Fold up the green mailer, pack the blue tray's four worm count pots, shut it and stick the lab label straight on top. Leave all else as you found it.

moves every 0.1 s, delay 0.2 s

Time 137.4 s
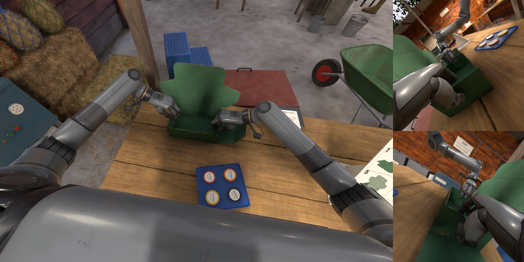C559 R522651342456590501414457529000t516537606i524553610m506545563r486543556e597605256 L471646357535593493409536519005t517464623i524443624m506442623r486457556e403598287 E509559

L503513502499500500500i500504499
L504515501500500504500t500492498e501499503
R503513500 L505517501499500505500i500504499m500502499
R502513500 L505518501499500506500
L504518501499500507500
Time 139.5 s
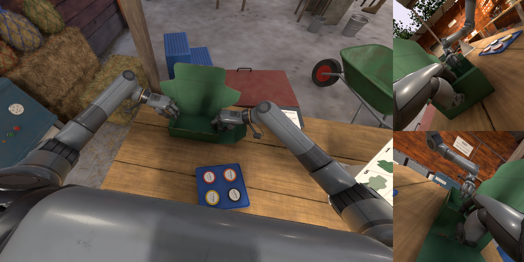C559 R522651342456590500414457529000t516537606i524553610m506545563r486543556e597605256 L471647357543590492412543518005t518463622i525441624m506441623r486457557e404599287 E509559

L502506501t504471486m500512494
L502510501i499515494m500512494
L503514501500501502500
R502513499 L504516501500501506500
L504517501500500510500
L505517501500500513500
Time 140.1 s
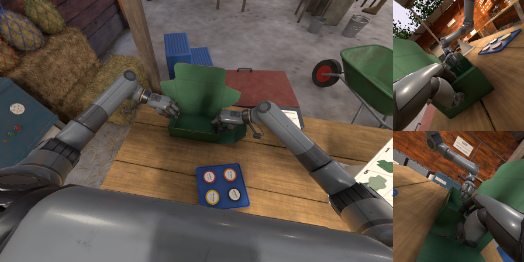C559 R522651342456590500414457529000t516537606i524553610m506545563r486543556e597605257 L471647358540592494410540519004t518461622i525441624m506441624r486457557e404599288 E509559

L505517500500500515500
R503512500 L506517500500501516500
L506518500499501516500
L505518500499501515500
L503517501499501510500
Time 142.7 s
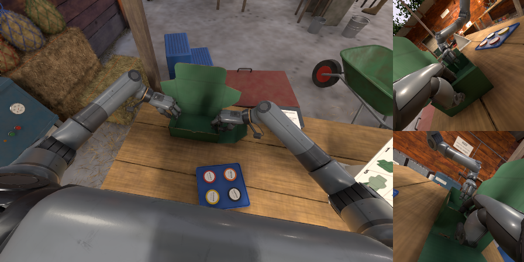C559 R522651342456590500414457529000t516537606i524553610m506545563r486543556e597605258 L472647358531595497407530519006t518463622i525441624m506441624r486457554e402597288 E509559

hold
L503510502495499497500
L502502503494498493500
L503501506495499491500
L503501508497500492500
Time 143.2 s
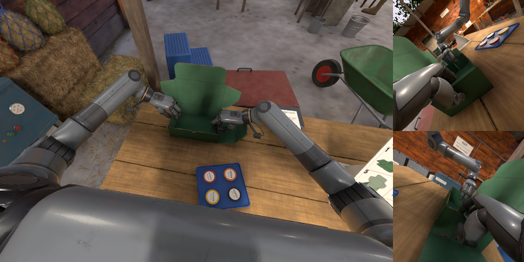C559 R522651342455590500414457529000t516537606i524553610m506545563r486543556e597605257 L472647357534594496408535518006t518463623i525441625m506441624r486457555e402598287 E509559

R502511499 L502501506498500495500
R501511499
hold
Lt501491497m500504498
R502510499t502505498i499491495m500500501r500499502 Lt502487496i499506498m500505498r500500501
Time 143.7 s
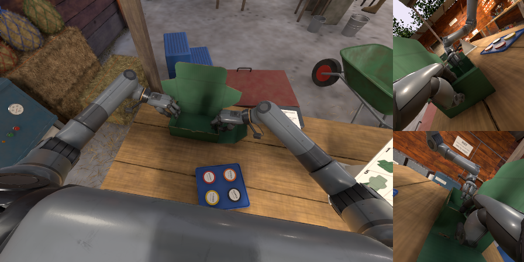C559 R522651342456590500414458529000t516537606i524553610m506545563r486543555e597605256 L472647358542590493411543516006t517464623i525441625m506440624r486457556e404599287 E509559

R502504499t503511495i499486491m500500502 Lt503478490i499512495m500510495r500500502
R502498499i499487492m500500501 Lt504471486i499515493m500513493r500500501
R501497499t501504499i499496498r500501500 Li499516493m500514493
Rt500500499i500501500m500500499r500501499 Lm500515493
Rt500499500i500502500 Lr500500499
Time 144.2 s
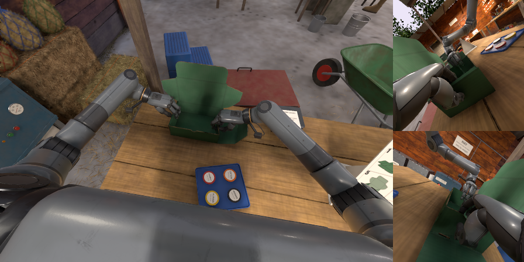C560 R522650341456590498414458530000t515537607i524553610m506545565r486543557e597604255 L472647358542590492411543516004t517461622i525441624m506440624r486457557e404598286 E509559

Rt500498499i500503499m500500499r500500499
Rt500497500i500503499
Rt501494500i501507499m500500501r500499501
Rt501490501i501510500m500499505r500499504
Rt502492501i501508500m500500506r500499505 L501500500
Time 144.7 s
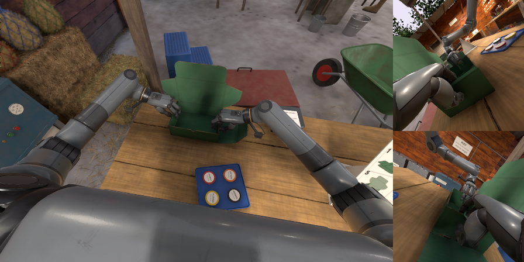C560 R522650340455589498414458530001t515534606i525558609m506545564r486543556e597604255 L472647358542590492411543516004t517461622i525441624m506440624r486457556e404598287 E509559

Rt501496501m500500505r500499505
R500499500t501499501i500503500m500501505r500499505
R500489500t500498500i500503499m500500507
R500478500i500503500m500499505r500499505
R499473500t500496500i500504500
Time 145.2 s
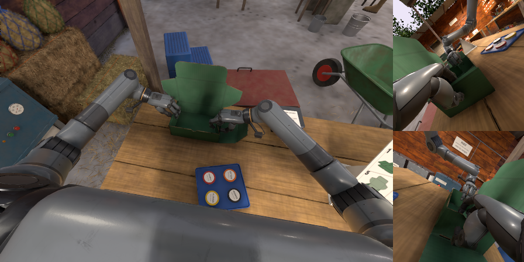C560 R522648340455589498415458530013t517526608i526567609m506545573r487541563e597604255 L472647358542590493411543516004t517461622i525441624m506440624r486457556e404598287 E509559

R497474500
R491479499502500498500t500495500i500505500
R483484500504499495500t500498500i500502500 Lt505473487m500515492
R475490500505499492500t500494500i500505500e499493513
R469495500506499490500t500497500i500502500
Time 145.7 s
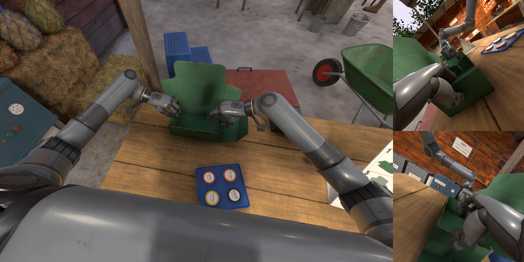C560 R518636341459591500413460529021t517521607i526573609m506544575r487541567e600601257 L472647358543590493411543516004t517461622i525441624m506440624r486457556e404598287 E509559

R467498500507499490500t500494501i500506501
R466498500508499490500t500498500i500502500
R466497500508500490500t500494505i500506505
R466498499507500490500t500497503i500503503
R466498499507499490500t500494506i500506506
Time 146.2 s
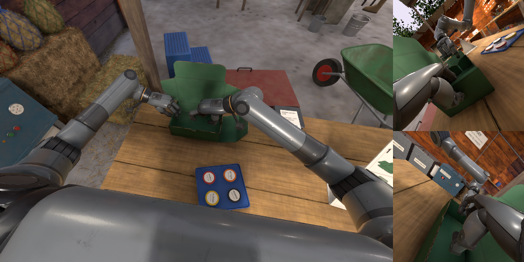C560 R501634341477597511406475523030t517515609i527578611m506544575r487541567e594600266 L472647358543590493411543516004t518461622i525441624m506440624r486457556e404599287 E509559

R467498500508499490500i500503503
R467499500508499490500t500494508i500504507
R467499500507499490500t501499503i500502503
R468500500507499489500t500496506i500503507
R472503499507499490500i500503503
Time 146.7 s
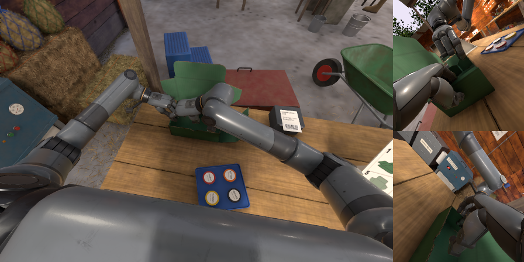C560 R483634342495597524402491519041t517507618i527585620m506544575r487541567e581600276 L472647358543590493411543516004t518461622i525441624m506440624r486457556e404599287 E509559

R479512499505500494500t500496505i500504505
R487519500502500497500i500503502
R494522500
R499521500t500499500 Lt506473487
R501513500t500499500
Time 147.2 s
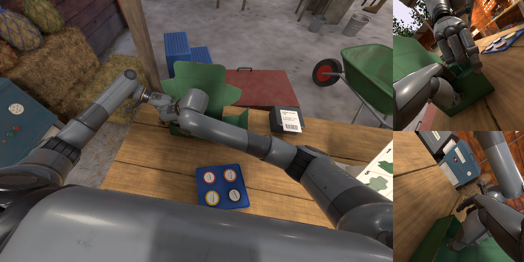C560 R474642342506595530402501518047t517503624i528591625m506544575r487541567e571602280 L472647358543590493411543516004t518461622i525441624m506440624r486457556e404599287 E509559

hold
hold
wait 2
R500500499
R500499498 L500499498
L499499497
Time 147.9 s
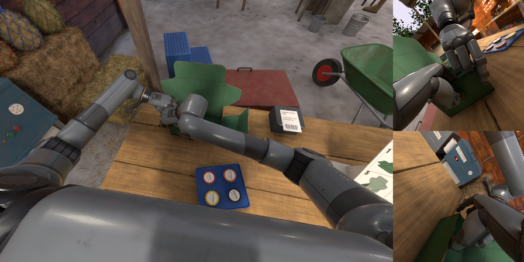C560 R474644342506595530402500518048t517502623i528591625m506544575r487541567e571602279 L472647358543590493411543516004t518461622i525441624m506441624r486457556e404599287 E509559

hold
hold
hold
R503502502502493497500 L502503500
R506505503503487495500 L504506499
R505508503502490497500 L504510499500500502500
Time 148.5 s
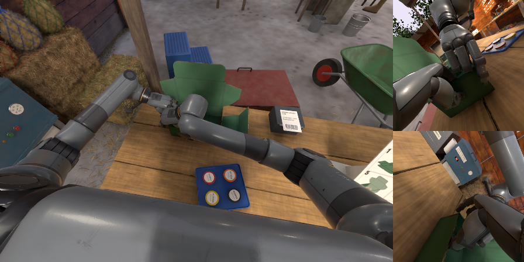C560 R474644342506595531401502514048t517502623i528591625m506544575r487541567e572602280 L472647358543590493411543516004t518461622i525441624m506441624r486457556e404599286 E509559

R502510502 L503514499500500506500
R501511501 L502515499500500510500t503473487m500514494
R501513501 L503516499500500513500
R501513501499500499500 L503516499500500514500
R502513501m500501503 L503516499500501515500
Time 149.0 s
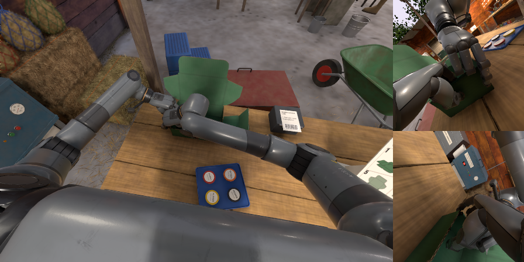C559 R475647344505594535400504505048t517502623i528591625m506543573r487541567e573600282 L473648359534594496408534517003t518460622i525440624m506440624r486458555e403598288 E509559

L503516499500501516500
L503517499499501515500
L503517499499501511500
Rm500501505
Rm500501506 L500517500
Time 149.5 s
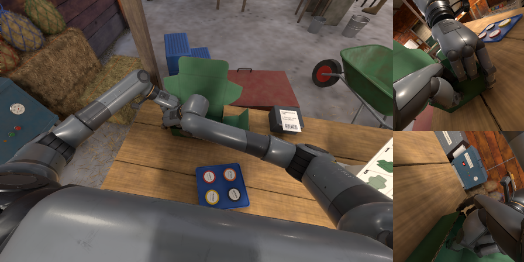C559 R475647344505594535400503505048t517502624i528591625m506543571r487541567e572600283 L473647359513599501402512517003t518461622i525441624m506441624r486459552e402595291 E509559

hold
R503512501499500499500m500502507
R503514501499500503500m500502507
R503516501500500508500m500502508 L500516500498500502500
R503517501500500510500 L500516500498500505500
